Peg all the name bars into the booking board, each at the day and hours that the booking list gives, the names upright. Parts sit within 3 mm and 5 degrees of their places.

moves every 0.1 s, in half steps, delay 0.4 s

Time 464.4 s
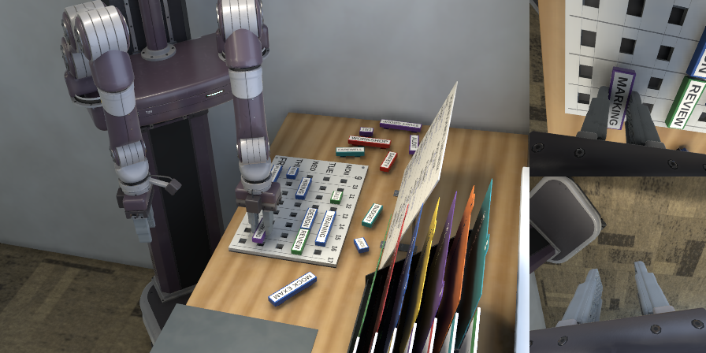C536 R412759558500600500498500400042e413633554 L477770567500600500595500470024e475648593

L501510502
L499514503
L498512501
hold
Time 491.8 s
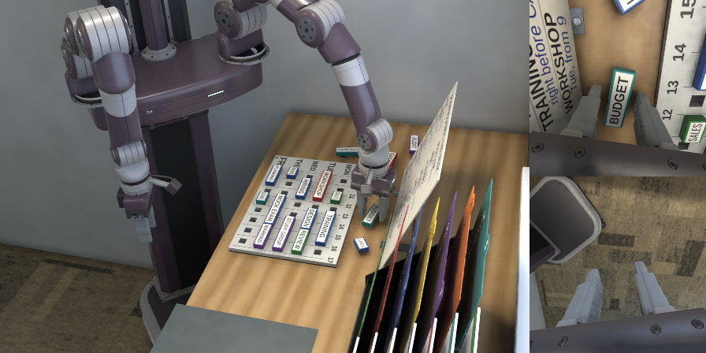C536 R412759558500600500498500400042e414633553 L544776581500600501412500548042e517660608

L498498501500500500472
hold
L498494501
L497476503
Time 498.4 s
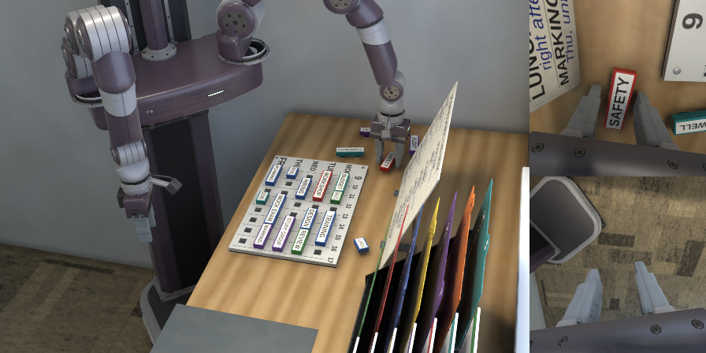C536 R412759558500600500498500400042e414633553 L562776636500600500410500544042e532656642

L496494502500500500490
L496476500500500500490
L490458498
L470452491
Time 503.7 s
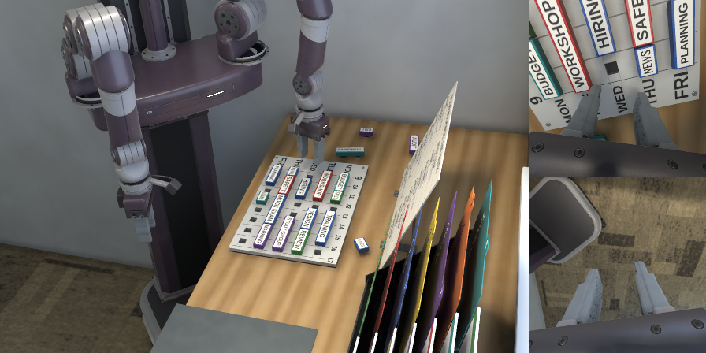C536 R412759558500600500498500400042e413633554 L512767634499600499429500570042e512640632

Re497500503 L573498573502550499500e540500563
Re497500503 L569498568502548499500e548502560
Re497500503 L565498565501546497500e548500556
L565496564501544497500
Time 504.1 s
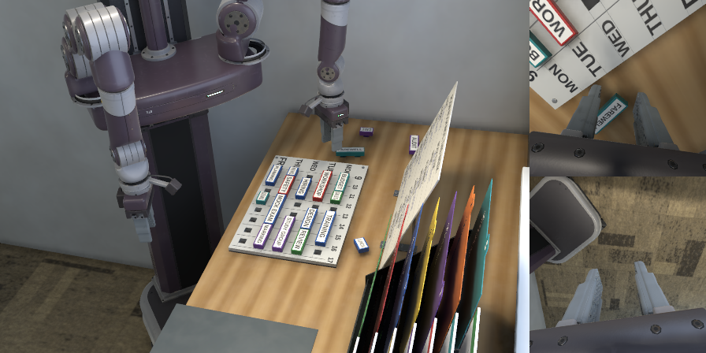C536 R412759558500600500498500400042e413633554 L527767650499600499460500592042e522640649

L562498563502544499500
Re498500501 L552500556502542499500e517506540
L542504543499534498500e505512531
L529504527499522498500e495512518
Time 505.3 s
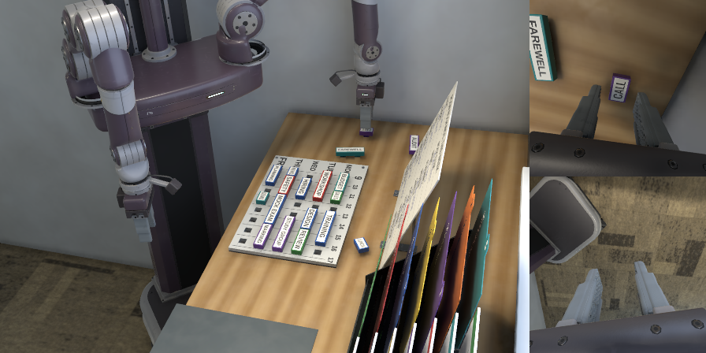C536 R412759558500600500498500400042e412633555 L552768675500600500522500597042e538642672

L496524502
L498510501
hold
hold
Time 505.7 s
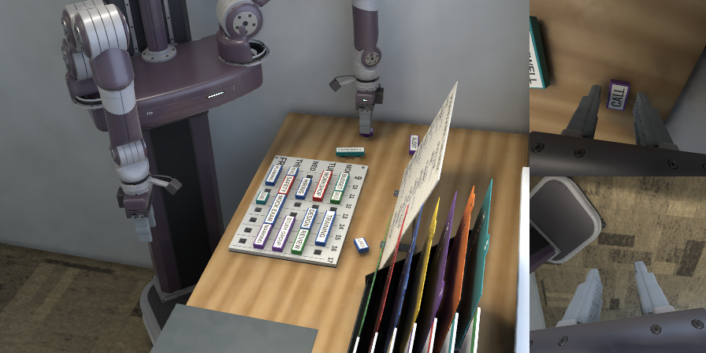C536 R412759558500600500498500400042e413633555 L551775675499600500523500597042e539648673

L498498501500500500460
L500498500500500500460
L500498500500500500475
L498498501
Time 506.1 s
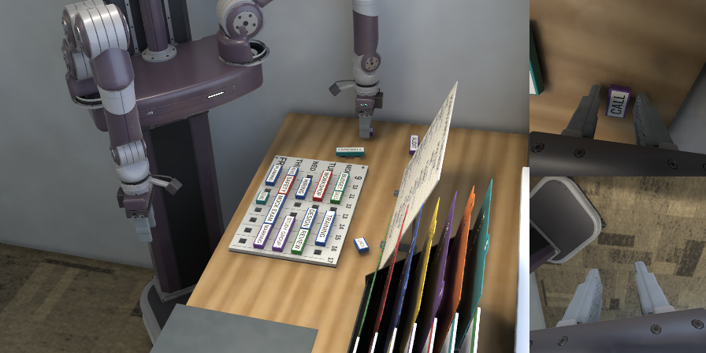C536 R412759558500600500498500400042e412633555 L551776675500600500523500597042e540650673

L498494501
L497478497
Re498500501 L494458492499498498500e499460492
L486452473500490500500
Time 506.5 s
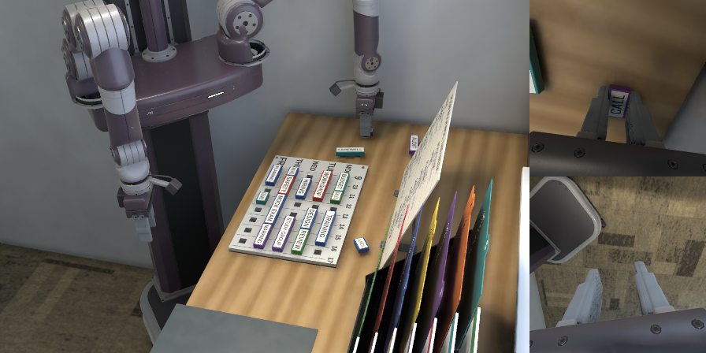C536 R412759558500600500498500400042e413633555 L551776675499600500523500597024e540650673

L480456450500482500500
L474472424500474500500
L468484407500468500500
L466492397498464501500
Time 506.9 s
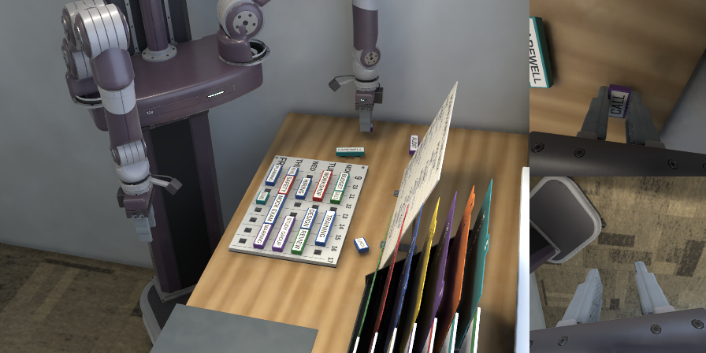C536 R412758558500600500498500400042e412633555 L551770674500600500522500598024e539646672

L465494395498464501500
L464496398498464501500
L466496397498464501500
L468496396496464502500e463500416
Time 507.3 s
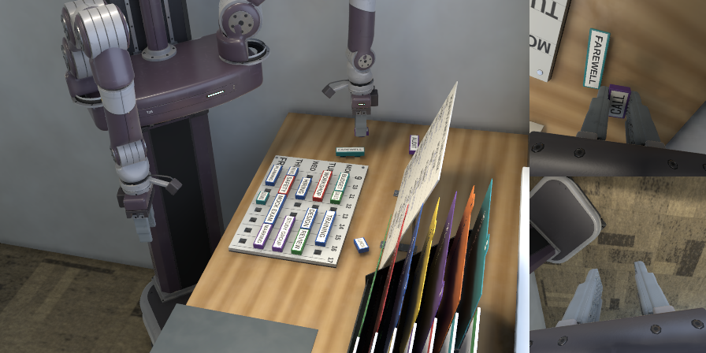C536 R412759558500600500498500400042e413633556 L544766654501600501498499600024e536639654

L465496395496464502500e459502420
L465498395496464500500
L466498397497464499500
L466498397498464501500
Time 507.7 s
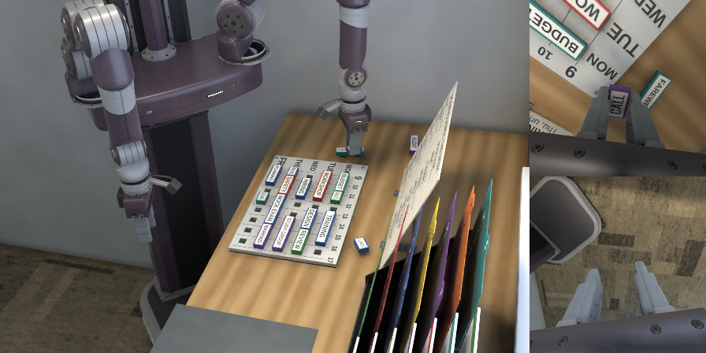C536 R412759558500600500498500400042e413633556 L537765635500600501475499597024e531639639

L465498395498464501500
L465498395498464501500
Re498500501 L465498395498464501500e455504430
Re500500500 L465498395497464499500e445510448
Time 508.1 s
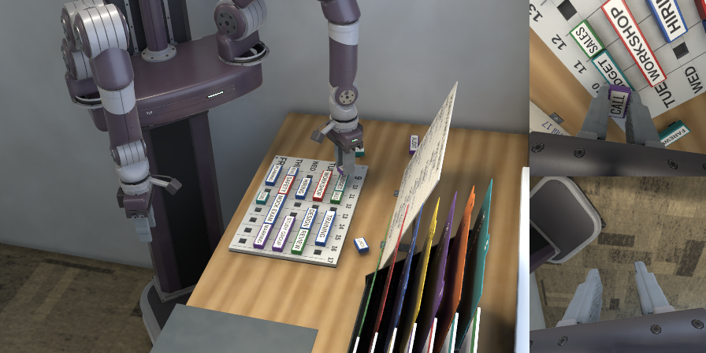C536 R412759558500600500498500400042e413633556 L530765613501600501451500587024e523639620

Re502500499 L465496395498464501500e438514457
L466492386502458499500
L465494389502460499500
L463500394498464501500
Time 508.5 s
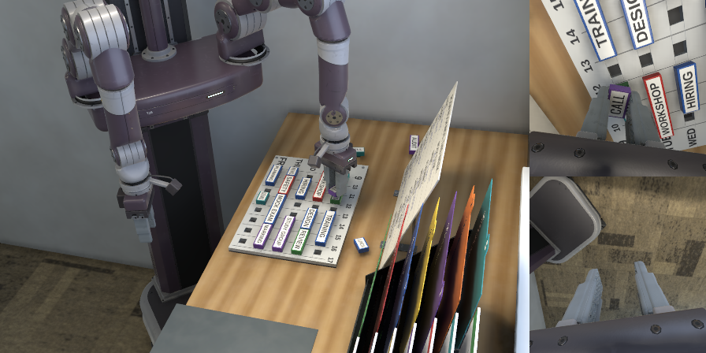C536 R412759558500600500498500400042e412633556 L523766592500600500431500572024e517639601

L464500398497464499500
L470506415497470499500
L476514434498476501500
L484522459498484501500
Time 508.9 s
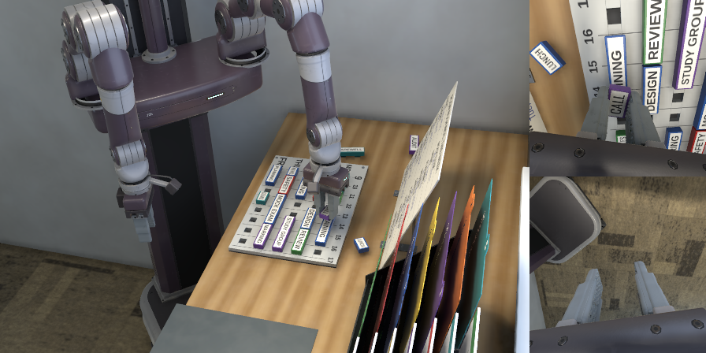C536 R412759558500600500498500400042e412632556 L515765570500600501414500550024e505642592

L492524477498492501500
L497516493
hold
L499500503
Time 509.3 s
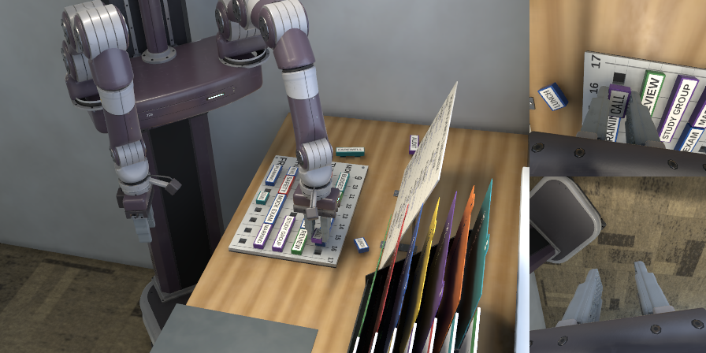C536 R412759558500600500498500400042e412633556 L509767553500600501405500532024e498648585

hold
hold
L500506500
L500512500
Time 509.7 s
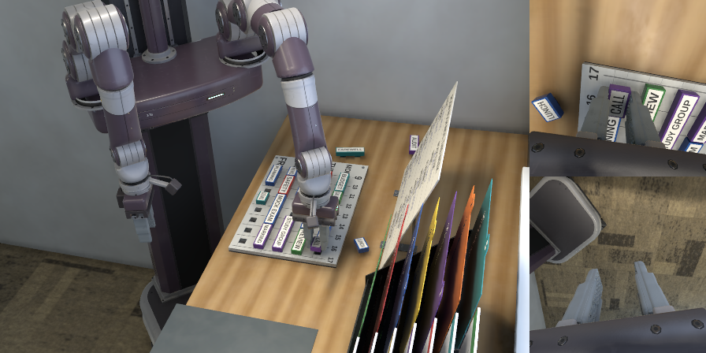C536 R412759558500600500498500400042e412633556 L509770551500600500405500530024e497652584

L498514501
L498512501
L499512503
L499512503
hold
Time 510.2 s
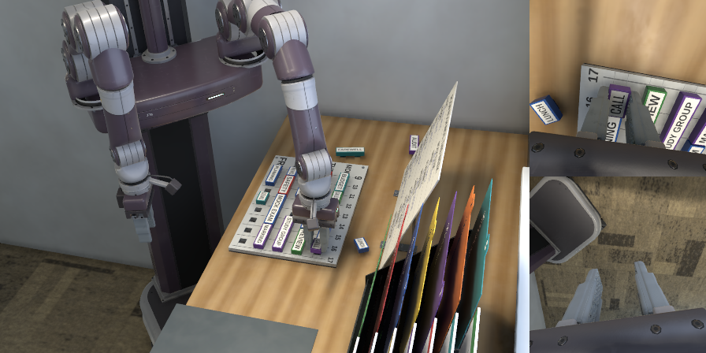C536 R412759558500600500498500400042e412633556 L509772551500600500405500530024e497654583

hold
hold
L500498500500500500500
hold
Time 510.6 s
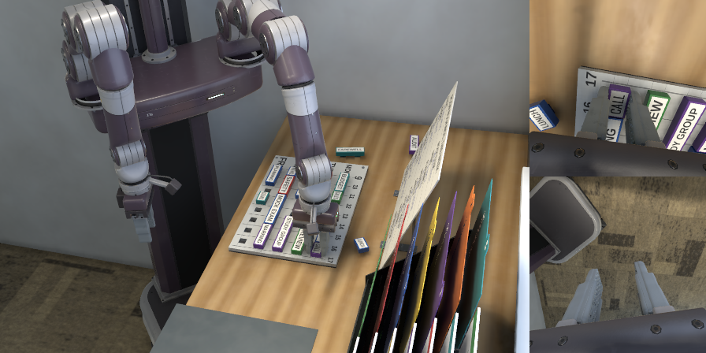C536 R412759558500600500498500400042e412633556 L509775551500600500405500530024e497656583

hold
hold
L499498503
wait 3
L499498503500500500511
hold
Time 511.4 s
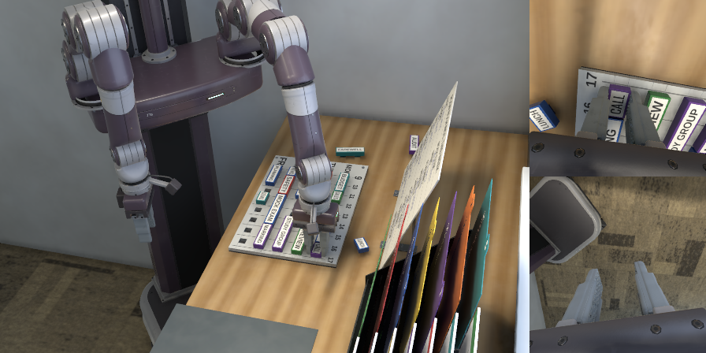C536 R412759558500600500498500400042e412633556 L509775551500600500405500530024e497656583

hold
hold
L501494502
L503478503
L512462503500496500500
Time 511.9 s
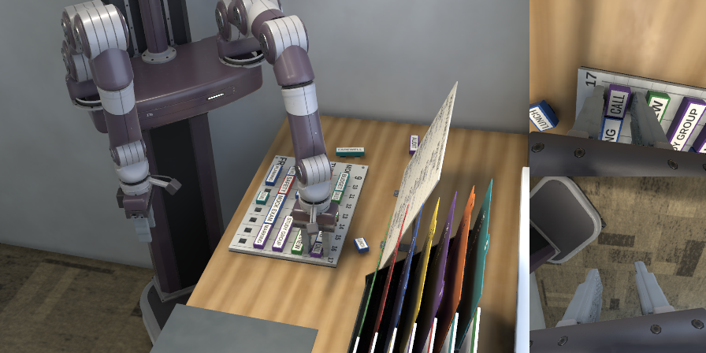C536 R412759558500600500498500400042e412633556 L509775551500600500405500530035e497656583

L540460507500480500500
L568470510500462500507
L589484514500448500500
L596496515502442499500
L580504513502448499500
